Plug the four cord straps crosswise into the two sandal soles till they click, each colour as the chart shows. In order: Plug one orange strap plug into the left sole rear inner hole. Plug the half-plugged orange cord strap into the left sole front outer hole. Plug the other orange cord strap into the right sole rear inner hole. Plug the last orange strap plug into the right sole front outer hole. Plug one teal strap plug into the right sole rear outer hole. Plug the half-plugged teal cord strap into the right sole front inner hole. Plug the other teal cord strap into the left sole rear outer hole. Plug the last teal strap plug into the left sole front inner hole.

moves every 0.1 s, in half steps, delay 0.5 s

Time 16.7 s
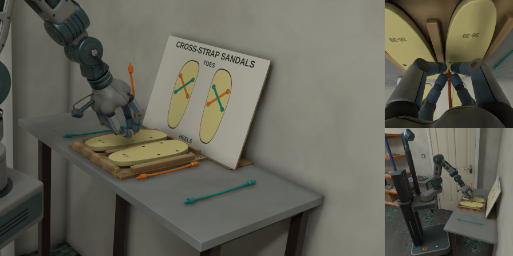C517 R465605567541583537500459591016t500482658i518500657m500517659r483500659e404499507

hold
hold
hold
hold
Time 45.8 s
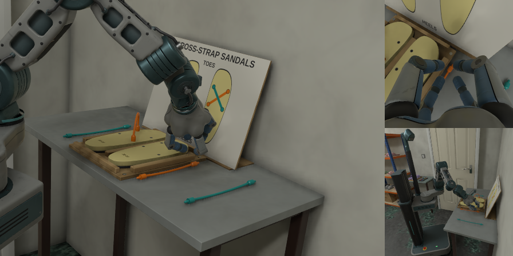C517 R509604547518577562553545428032t500475658i525500657m500526658r475500657e445511496

R503520500
R505512494
R512504487
R516500482
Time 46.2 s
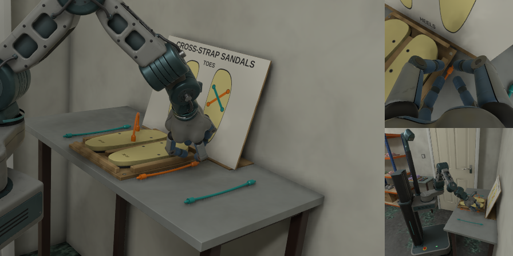C517 R510610549517577562553545429032t500475658i525500657m500526658r475500657e448514497

R518500478
R518502478
R518502478
R519500479
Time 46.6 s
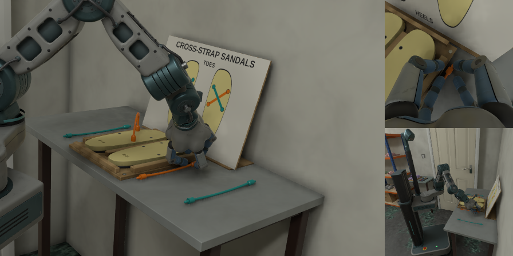C517 R510615550518577561553545428032t500475658i525500657m500526658r475500657e451516497

R519500479
R518496481
R514488485
R507482493503506497500
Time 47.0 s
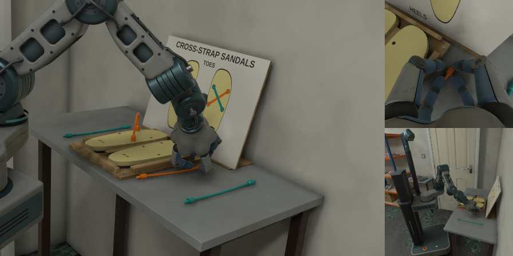C517 R514615545518577561553545428032t500475658i525500657m500526658r475500657e454517495

R499480499507518495500
R489482506511530491500
R485482510518540487500
R483484512522544485500
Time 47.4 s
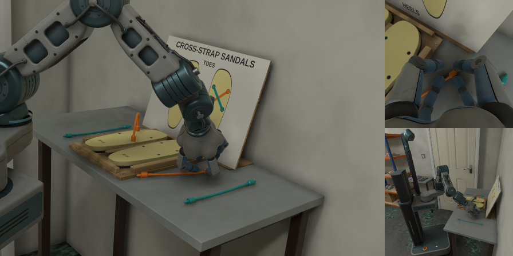C517 R518615541518577561553545428032t500475658i525500657m500526658r475500657e457518493

R483484509525544485500
R486486509524538486500
R488490508521528489500e473504502
R493494505512518492500
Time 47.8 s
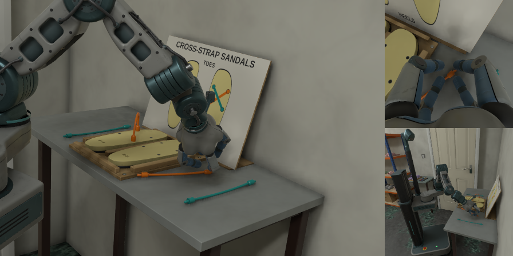C517 R518611541527573562546547425032t500475658i525500657m500526658r475500657e452515493

hold
hold
hold
hold
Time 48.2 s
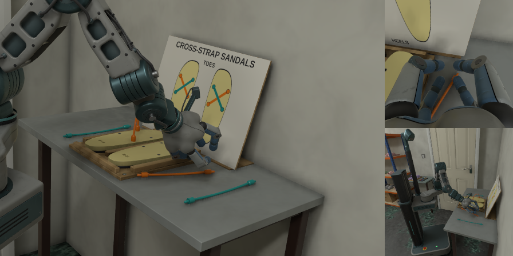C517 R516607543553558561528556422032t500475658i525500657m500526658r475500657e443513494

hold
hold
hold
R500500503
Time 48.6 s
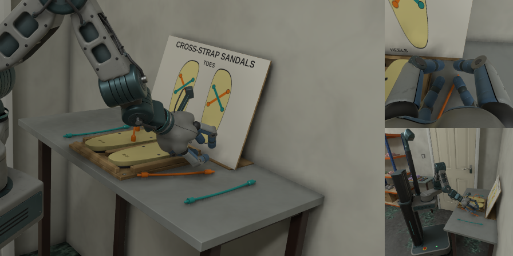C517 R515606543560553560523560423032t500475658i525500657m500526658r475500657e440513494

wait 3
R504504498500508500500
R507508498500516500500
R510512498500524500500
R513516495501530499500
R517518494501534496500
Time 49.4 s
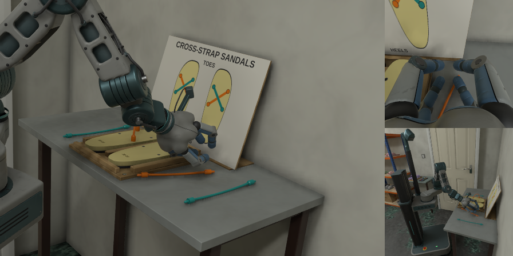C517 R515606544560553560524560423032t500475658i525500657m500526658r475500657e440513494

R515520495501534496500
R513522495501530496500
R508524497503522494500
R504522498501512496500
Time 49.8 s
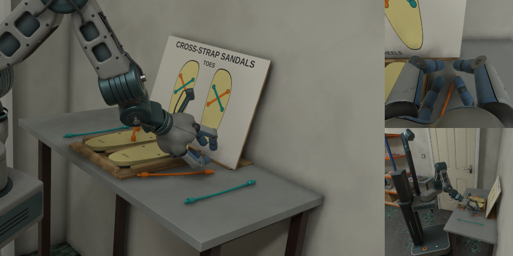C517 R516608543565553554516560421032t500475658i525500657m500526658r475500657e440513497

R500520500
R501516499
R500514500
R500510500m500501500
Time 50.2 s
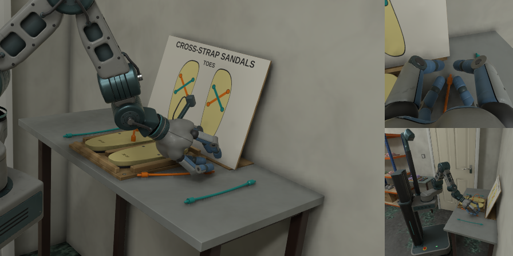C517 R520612542577551538499561421032t500475658i525500657m500526658r475500657e440515505

hold
hold
Rt500507500i494500501m500494501r506500501
hold
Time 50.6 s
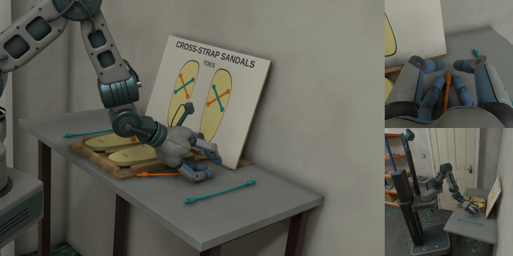C517 R521616541580549535496562421031t500475658i525500657m500525658r475500657e442518508

Ri493500500m500494500r506500500
R500504500m500494500r506500500
Rt500501500m500493499r506500500
R500504500r506500500
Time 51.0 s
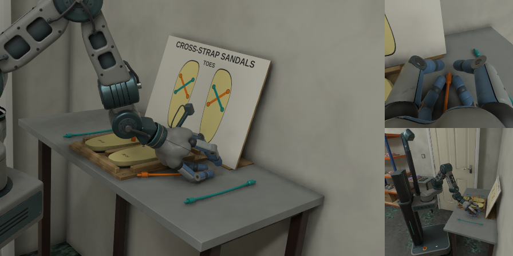C517 R521616541580549534496562421029t500475658i525500657m500523657r477500656e442518509

hold
hold
hold
Rm500492497r507500496
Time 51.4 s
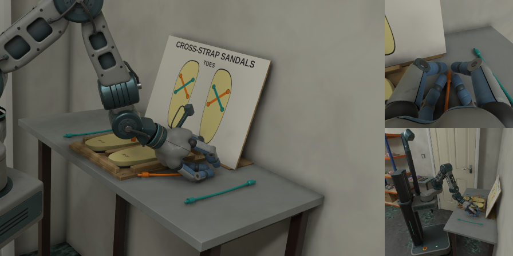C517 R521617541580549534496561421018t500481658i519500658m500519658r481500658e442518509

Rm500489495r510500495
Rm500486493r511500494
Rr514500493
hold
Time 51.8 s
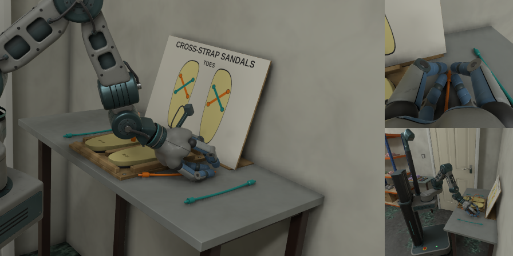C517 R520616541580549534496562421017t500482658i518500658m500518659r482500660e442518509

Rm500486493
hold
hold
hold
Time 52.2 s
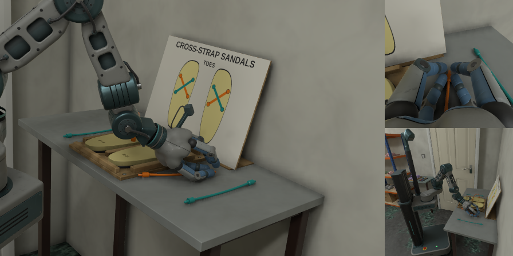C517 R521617541580549534496561421016t500482658i518500658m500517659r482500659e442518509

R500502500
R499500499
R499498499
R500496500
R500492500
R500490500
R500484500
R499476501500500503500
R500460503495500514500
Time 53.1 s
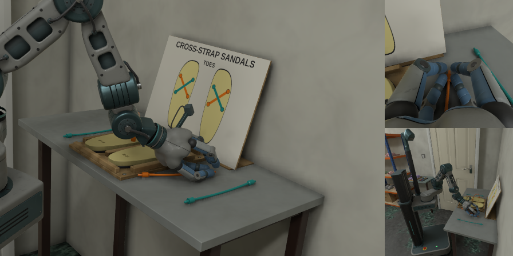C517 R520616541580549534496561421016t500482658i518500658m500517659r483500659e442518508

R501446501485496525500
R492444503470484524500
R478456509455466516500
R465472514451452506500
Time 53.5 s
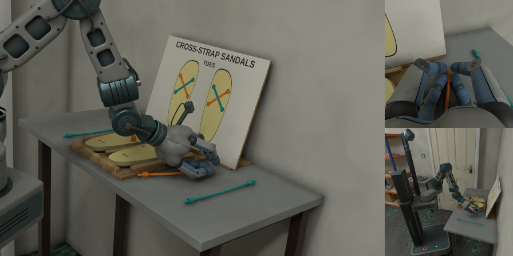C517 R520614541580549534496561421016t500482658i518500658m500517659r483500659e441517508

R464486513452444496500
R462492514453440492500
R461494516454438490500
R459494514457436490500
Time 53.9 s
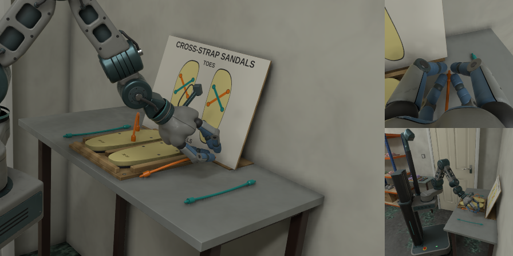C517 R519605541571563532493552415016t500482658i518500658m500517659r483500659e431507507

R459494514459436489500
R461494516460434487500
R460494517463434484500
R459494514463436482500
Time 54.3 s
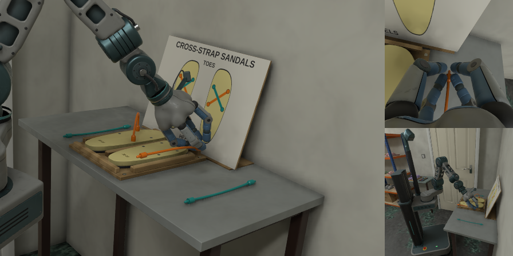C517 R512601544559574532528518406016t500482658i518500658m500517659r483500659e425503505

R459494514464436480500
R458494516465434479500
R461494516467434477500
R459496514467434477500
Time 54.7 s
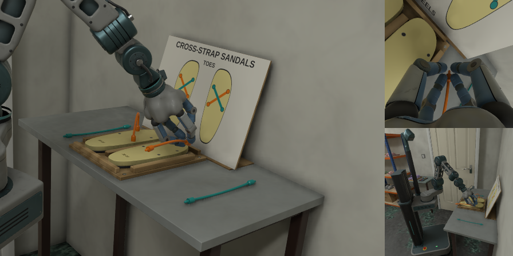C517 R503600548550579534568488428016t500482658i518500658m500517659r483500659e420501505

R461500513465436476500
R464504513465436476500
R465508514466436474500e477504501
R469512512465436473500
